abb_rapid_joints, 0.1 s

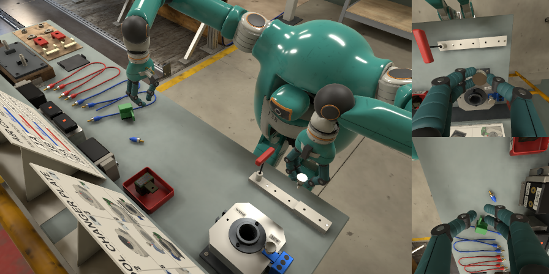R joints 97 98 -77 112 106 -89 40, 402 -382 174, 0 0 -100, 100 -9 0, 13, tips 0 -15 146, 12 14 147, -12 14 147. L joints 103 67 -64 121 -72 96 158, 374 158 203, 0 1 -100, 18 98 1, 16, tips 0 18 145, 12 -15 147, -12 -15 146. Torso joints 466. Base. Camera 890 249 803, -55 -43 -72, -64 77 4
T_ROB_R: MoveAbsJ [97.1,98.1,-76.7,111.9,106.2,-88.5,40.4], vmax, fine, tool0;
T_ROB_R: g_MoveTo 12.6;
T_ROB_R: Set_thumb [0.0,-15.4,145.7];
T_ROB_R: Set_index [11.5,14.4,146.7];
T_ROB_R: Set_middle [-11.5,14.2,146.8];
T_ROB_L: MoveAbsJ [102.6,67.5,-64.1,120.8,-72.0,96.4,157.6], vmax, fine, tool0;
T_ROB_L: g_MoveTo 15.9;
T_ROB_L: Set_thumb [0.0,17.7,145.2];
T_ROB_L: Set_index [11.5,-15.3,146.8];
T_ROB_L: Set_middle [-11.5,-15.4,146.3];
Set_torso [466.1];
Set_base [0.0,0.0,0.0];

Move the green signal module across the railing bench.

T_ROB_R: MoveAbsJ [96.3,100.1,-76.9,113.7,104.3,-86.7,46.6], vmax, fine, tool0;
T_ROB_R: g_MoveTo 56.0;
T_ROB_R: Set_thumb [0.0,-38.4,145.8];
T_ROB_R: Set_index [11.5,37.4,146.7];
T_ROB_R: Set_middle [-11.5,38.2,146.8];
T_ROB_L: g_MoveTo 0.9;
T_ROB_L: Set_thumb [0.0,-5.1,134.3];
T_ROB_L: Set_index [11.5,2.7,139.4];
T_ROB_L: Set_middle [-11.5,1.2,139.4];
Set_base [0.1,0.0,0.0];
